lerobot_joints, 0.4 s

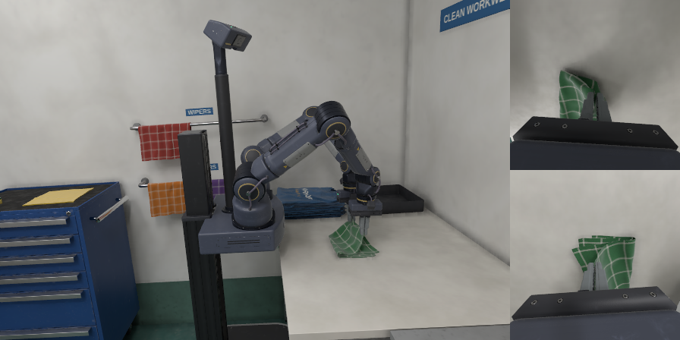R joints 5 50 18 100 -43 44 -48, 470 -114 889, -3 9 -100, -100 -1 3, 2. L joints 2 59 31 97 -56 51 -25, 460 23 887, -2 -9 -100, 100 6 -3, 6. Torso joints 578. Base. Camera 120 -1312 1420, -3 97 -22, 100 2 -7
{"right_j1.pos": 4.9, "right_j2.pos": 49.8, "right_j3.pos": 17.8, "right_j4.pos": 99.7, "right_j5.pos": -42.8, "right_j6.pos": 44.4, "right_j7.pos": -48.3, "right_grip.pos": 2, "left_j1.pos": 2.4, "left_j2.pos": 58.9, "left_j3.pos": 30.9, "left_j4.pos": 96.6, "left_j5.pos": -56.0, "left_j6.pos": 51.3, "left_j7.pos": -25.2, "left_grip.pos": 5, "t1.pos": 578.2, "forward.pos": 0.0, "left.pos": 0.0, "turn_left.pos": 0.0}

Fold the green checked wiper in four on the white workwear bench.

{"right_j1.pos": 4.7, "right_j2.pos": 45.6, "right_j3.pos": 17.8, "right_j4.pos": 105.1, "right_j5.pos": -43.0, "right_j6.pos": 42.2, "right_j7.pos": -46.1, "right_grip.pos": 2, "left_j1.pos": 1.7, "left_j2.pos": 55.4, "left_j3.pos": 31.1, "left_j4.pos": 101.3, "left_j5.pos": -56.5, "left_j6.pos": 49.7, "left_j7.pos": -22.2, "left_grip.pos": 6, "t1.pos": 578.1, "forward.pos": -0.1, "left.pos": 0.1, "turn_left.pos": 0.0}
